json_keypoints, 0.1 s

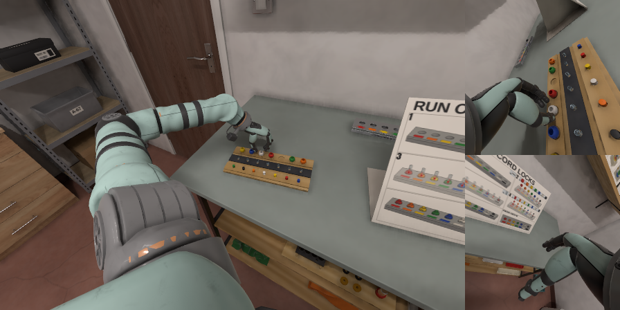R 428 -186 278, 0 0 -100, 100 0 0, 81, tips 13 -10 103, 18 89 104, 3 90 105. L 386 525 39, 0 0 -100, -95 33 0, 20, tips 13 -23 105, 20 -56 106, 6 -55 105. Base. Head 62 39. Camera 108 77 514, 26 68 -68, 88 -46 -13
{"right": {"points": [428.5, -185.5, 398.1, 377.8, -185.6, 278.3, 478.4, -185.6, 278.0], "thumb": [12.6, -10.3, 103.3], "index": [17.8, 89.0, 104.3], "middle": [3.4, 89.6, 105.3]}, "left": {"points": [386.0, 524.7, 159.5, 366.9, 531.2, 39.5, 405.0, 518.1, 39.5], "thumb": [12.7, -22.7, 104.8], "index": [19.7, -55.6, 105.7], "middle": [5.5, -55.4, 105.3]}, "base": [0.0, 0.0, 0.000], "head": [1.091, 0.688]}

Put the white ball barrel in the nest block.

{"right": {"points": [428.5, -185.4, 398.2, 377.8, -185.4, 278.4, 478.4, -185.4, 278.0]}, "left": {"points": [385.4, 524.8, 149.8, 366.2, 531.1, 29.8, 404.5, 518.2, 29.8], "thumb": [12.8, -22.7, 104.8], "index": [19.6, -55.6, 105.8], "middle": [5.5, -55.5, 105.2]}, "head": [1.089, 0.687]}
